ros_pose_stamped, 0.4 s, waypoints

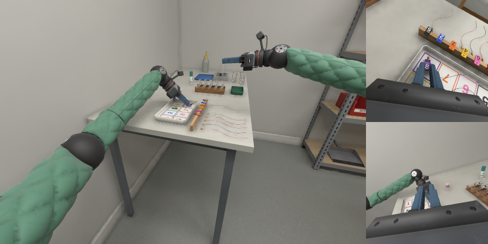R 786 -497 247, 74 66 -12, 66 -75 0, 13. L 912 -365 24, -22 -66 -72, -95 32 0, 14. Camera 146 -41 343, 82 -32 -47, -37 -93 0
right_pose: {position: {x: 0.7864, y: -0.4971, z: 0.2473}, orientation: {x: -0.699, y: -0.267, z: -0.621, w: 0.235}}
right_gripper: {position: 0.0126}
left_pose: {position: {x: 0.9123, y: -0.3649, z: 0.0237}, orientation: {x: 0.541, y: -0.754, z: 0.218, w: 0.302}}
left_gripper: {position: 0.0142}

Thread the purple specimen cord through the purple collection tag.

right_pose: {position: {x: 0.7864, y: -0.4970, z: 0.2474}, orientation: {x: -0.702, y: -0.266, z: -0.618, w: 0.234}}
left_pose: {position: {x: 0.9107, y: -0.3653, z: 0.0239}, orientation: {x: 0.541, y: -0.754, z: 0.218, w: 0.302}}
left_gripper: {position: 0.0105}
